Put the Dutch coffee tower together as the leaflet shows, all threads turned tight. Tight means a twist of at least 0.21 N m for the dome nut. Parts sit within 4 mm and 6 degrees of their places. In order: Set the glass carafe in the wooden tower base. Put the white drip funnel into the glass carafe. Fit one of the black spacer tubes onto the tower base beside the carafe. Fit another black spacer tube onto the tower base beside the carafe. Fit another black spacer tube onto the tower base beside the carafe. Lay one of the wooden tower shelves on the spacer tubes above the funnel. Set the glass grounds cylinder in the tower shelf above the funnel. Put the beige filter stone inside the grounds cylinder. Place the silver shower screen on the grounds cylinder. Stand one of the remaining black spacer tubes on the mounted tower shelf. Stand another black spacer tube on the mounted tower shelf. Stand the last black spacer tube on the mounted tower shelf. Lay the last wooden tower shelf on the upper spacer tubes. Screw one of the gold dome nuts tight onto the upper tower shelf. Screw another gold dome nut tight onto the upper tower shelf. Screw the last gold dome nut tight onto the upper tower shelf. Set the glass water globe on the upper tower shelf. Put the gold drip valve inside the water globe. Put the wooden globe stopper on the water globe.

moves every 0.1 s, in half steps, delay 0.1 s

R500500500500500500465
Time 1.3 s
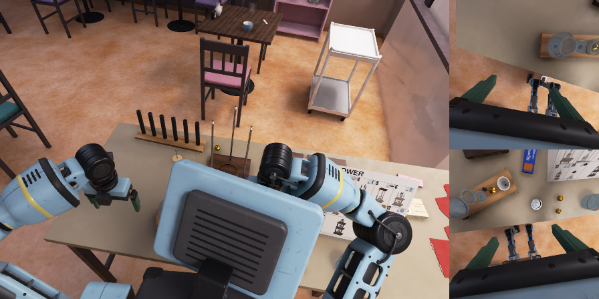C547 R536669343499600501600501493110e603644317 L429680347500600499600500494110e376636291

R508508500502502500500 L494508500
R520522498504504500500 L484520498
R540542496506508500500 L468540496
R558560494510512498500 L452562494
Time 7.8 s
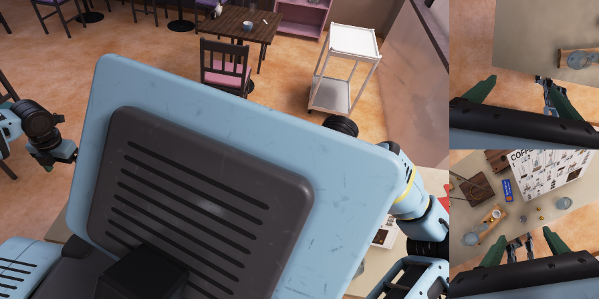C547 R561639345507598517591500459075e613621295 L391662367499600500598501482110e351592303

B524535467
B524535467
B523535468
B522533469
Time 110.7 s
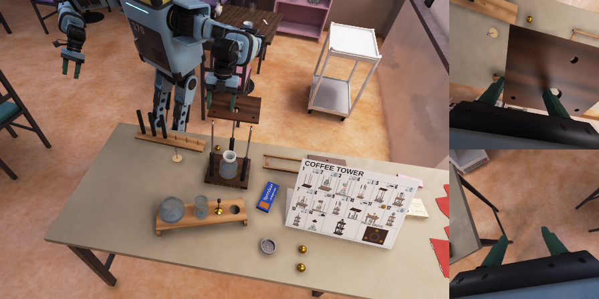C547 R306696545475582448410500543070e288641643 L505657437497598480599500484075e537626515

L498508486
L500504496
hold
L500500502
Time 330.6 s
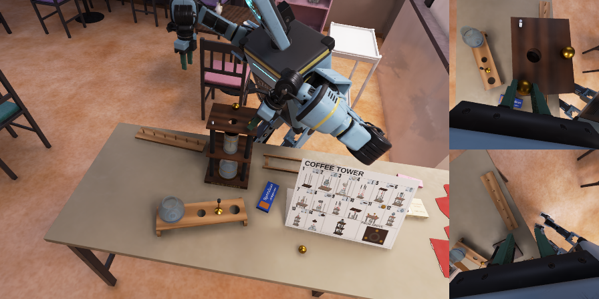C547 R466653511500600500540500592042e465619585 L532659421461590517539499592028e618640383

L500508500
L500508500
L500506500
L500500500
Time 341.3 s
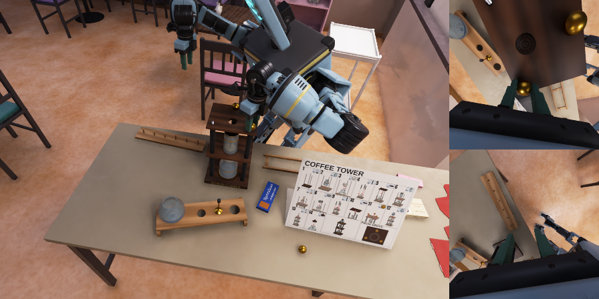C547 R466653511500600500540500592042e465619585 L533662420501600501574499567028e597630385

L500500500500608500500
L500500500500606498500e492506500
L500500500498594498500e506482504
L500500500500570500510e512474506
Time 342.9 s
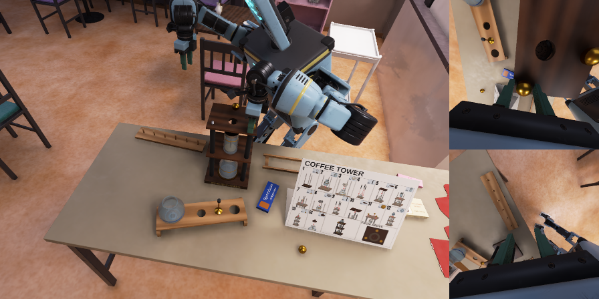C547 R466653511500600500540500592042e465619585 L533662420500600501515499599038e601622388

L500500500502392500500
L500500500502392500500e510482506
L500500500500392502500
L500500500500392502500
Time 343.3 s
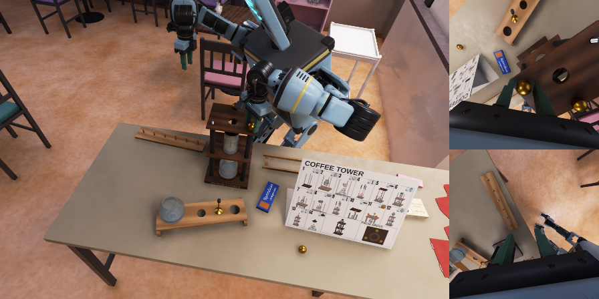C547 R466653511500600500540500592042e465619585 L533662420500600501437499578038e602619389

L500500500500392502500e506484508
L498500500500392502500
L500500500500392500500e504480510
L500500500500394500500
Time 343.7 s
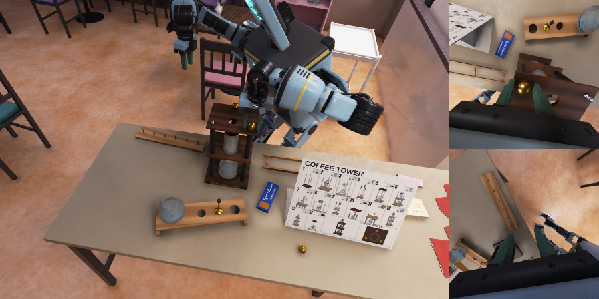C547 R466653511500600500540500592042e465619585 L533662421499600500400499506038e604616390

L500500500500408502500e498506496
L500500500500426502500e494522488
L500500498500458500500
L500500498500486500500
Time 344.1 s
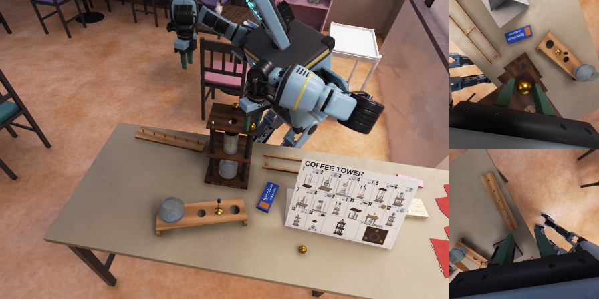C547 R466653511500600500540500592042e465619585 L533662421499600499420499440038e603616390

hold
hold
L500500500500532500487
L500500500500564500500
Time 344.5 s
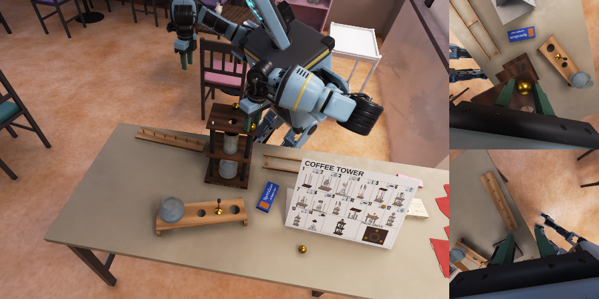C547 R466653511500600500540500592042e465619585 L533662420499600499424499435038e603616390

L500500500500588498500
L500500500500602498494
L500500500500606498500e496514494
L500500500500608498500
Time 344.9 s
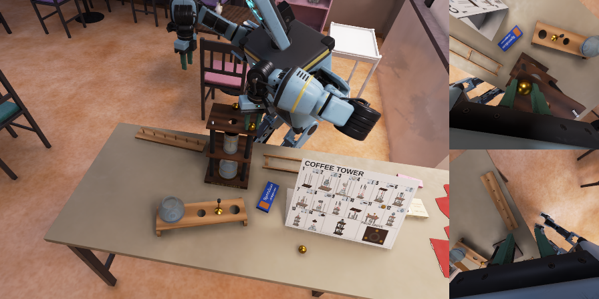C547 R466653511500600500540500592042e465619585 L533662420499600500400499493028e602620388

L500500500500608498500e494512496
L500500500500608498500
L500500500500610498500
L498500500500608498500e494510496
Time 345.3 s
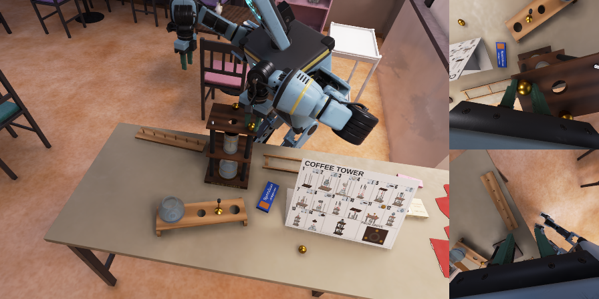C547 R466653511500600500540500592042e465619585 L533662420499600501427499568028e601623387

L498500500498608500500
L498500500498608500500
L500500500500608498500
L500500500500608498500e492510498
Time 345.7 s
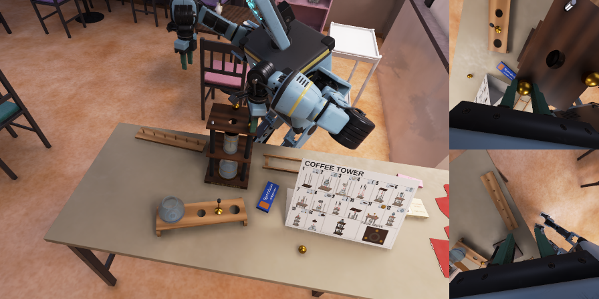C547 R466653511500600500540500592042e465619585 L533662420500600501501499600028e600626386

L500500500498608500500
L500500500498608500500
L500502500500608498500e492510498
L500502500500608498500
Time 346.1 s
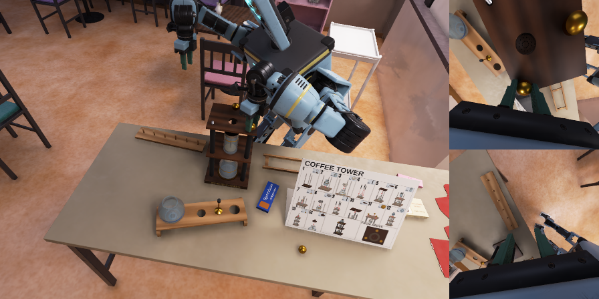C547 R466653511500600500540500592042e465619585 L533662420501600501574499567028e598629386

L500502500498608500500
L500502500500606498500e494504500
L500502500500594498500e502492502
L500500500500570500510
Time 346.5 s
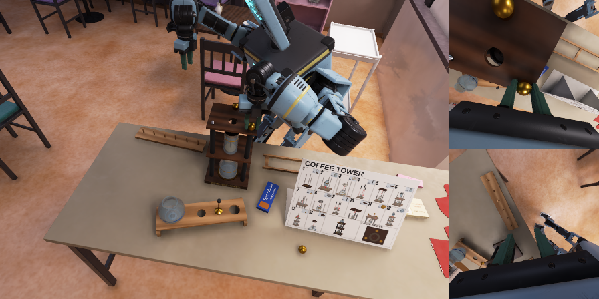C547 R466653511500600500540500592042e465619585 L533662420501600500600499491028e596631385

L500500500500512500500
L500500500500452500500e504486504
L500500500500416500500
L500500500500400500500
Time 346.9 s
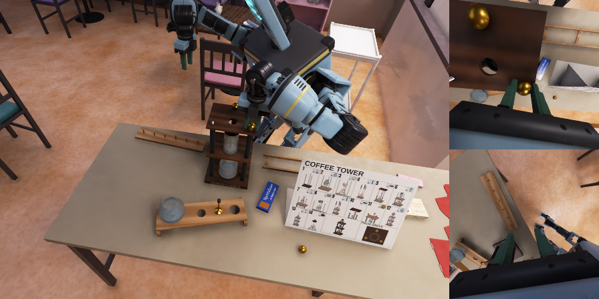C547 R466653511500600500540500592042e465619585 L533662420501600500598499479028e597630386

L500500500500392500500
L500500500500390502500e510484504
L500500500500392502500
L500500502500394502500
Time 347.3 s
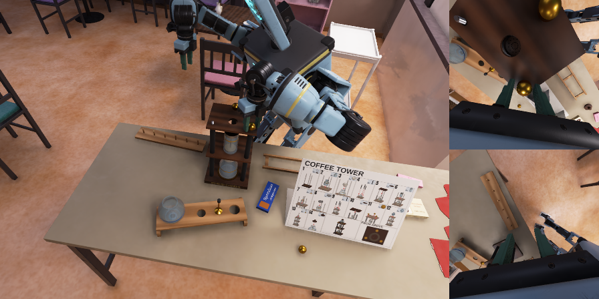C547 R466653511500600500540500592042e465619585 L533662420501600501583499556038e599627386

L500502500500392500500e510484504
L500500500502392500500
L500498500502392502500
L500500500500392502500e510486504
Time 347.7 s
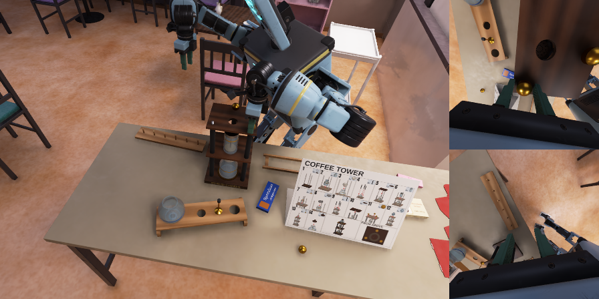C547 R466653511500600500540500592042e465619585 L533662420500600501515499599038e600624387

L500500500500392500500
L498500500500392500500
L498500500500392502500e506484506
L500500500500392502500
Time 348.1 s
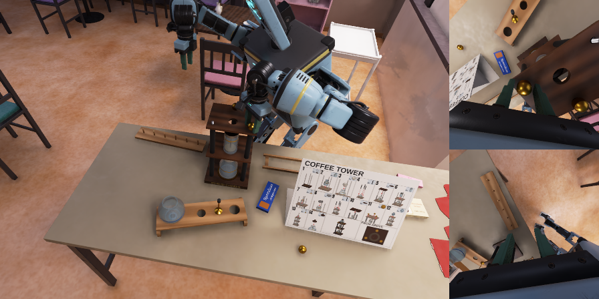C547 R466653511500600500540500592042e465619585 L533662420500600501437499578038e602621388

L502500500500392502500e508482508
L500500500500392502500
L500498500500392502500
L500500500502394502500
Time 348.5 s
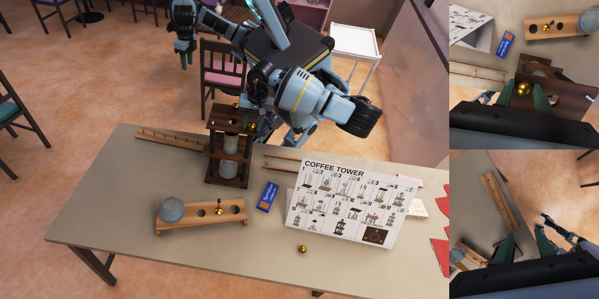C547 R466653511500600500540500592042e465619585 L533662420499600499400499506038e603617390

L500500500502406502500
L500500500500426500500
L500500500500458500500
L500500500500486500500
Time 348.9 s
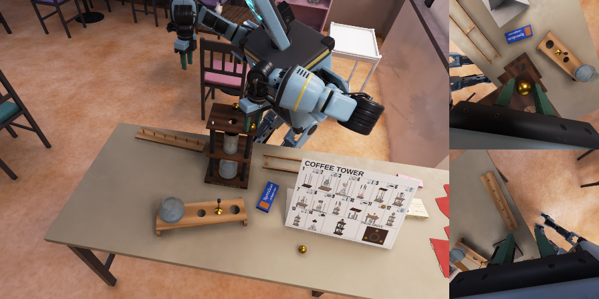C547 R466653511500600500540500592042e465619585 L533662420500600499420499440038e604615391

hold
hold
L500500500500532500487
L500500500500566500500
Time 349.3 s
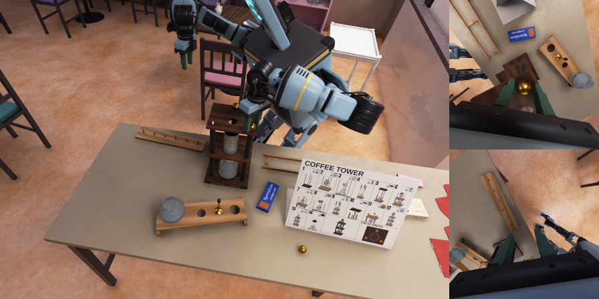C547 R466653511500600500540500592042e465619585 L533662420500600499424499435038e604615391

L500500500500588500500
L500500500500600498495
L500500500500606498500
L500500500500608500500e496514494
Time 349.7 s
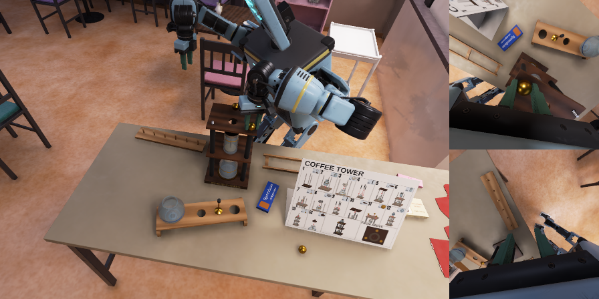C547 R466653511500600500540500592042e465619585 L533662420499600500400499492028e602619389

L500500500500610500500
L500500500500608498500
L500500500498608498500e494512496
L500500500498608500500
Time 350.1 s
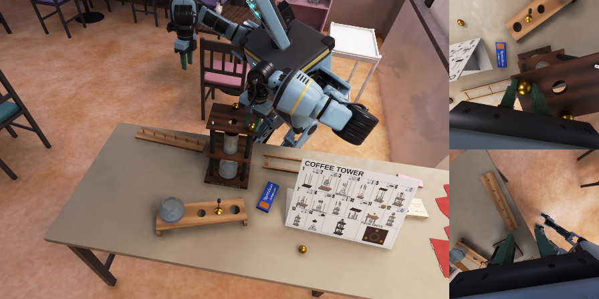C547 R466653511500600500540500592042e465619585 L533662420499600501427499568028e601623387

L500500500498608498500
L500500500500608498500e490510498
L500500500500608498500
L500500500500608500500
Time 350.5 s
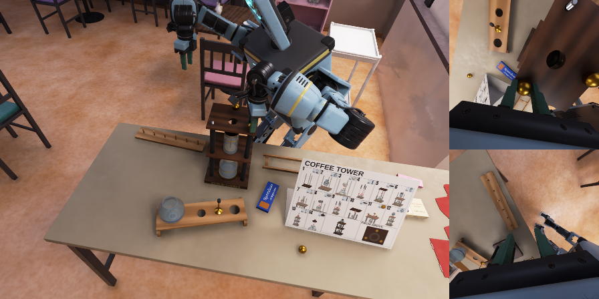C547 R466653511500600500540500592042e465619585 L533662420500600501501499600028e600626386

L500500500500608500500e492510498
L500500500498610498500
L500500500498610498500
L500500500500608500500e494512498
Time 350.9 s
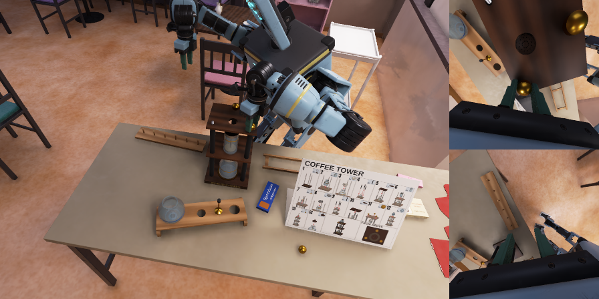C547 R466653511500600500540500592042e465619585 L533662420501600501574499567028e598629386

L500500500500608500500
L500500500500606498500e494504500
L500500500500594498500e500492502
L500500500500570498510
